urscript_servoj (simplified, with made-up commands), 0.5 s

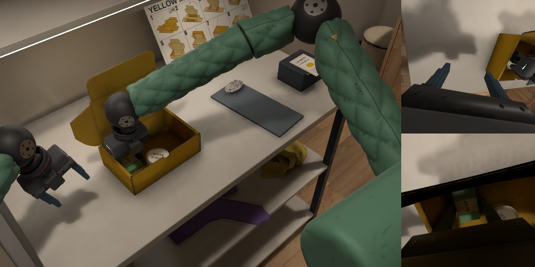R joints 118 14 -118 99 108 -65 68, 754 103 19, 13 2 -99, 15 -99 0, 57. L joints 101 65 -87 117 109 -81 61, 678 284 103, 5 -34 -94, 13 -93 34, 80. Torso joints 440. Camera 2 328 841, 61 -38 -69, -55 -83 -3
right: servoj([2.0607, 0.2478, -2.0525, 1.7280, 1.8786, -1.1266, 1.1792])
right: rq_move(122)
left: servoj([1.7592, 1.1370, -1.5218, 2.0338, 1.8994, -1.4190, 1.0564])
left: rq_move(69)
set_torso([0.440])

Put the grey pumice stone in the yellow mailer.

right: servoj([2.1149, 0.2675, -2.0180, 1.7177, 1.9383, -1.1831, 1.1414])
left: servoj([1.7593, 1.1378, -1.5217, 2.0354, 1.8988, -1.4182, 1.0570])
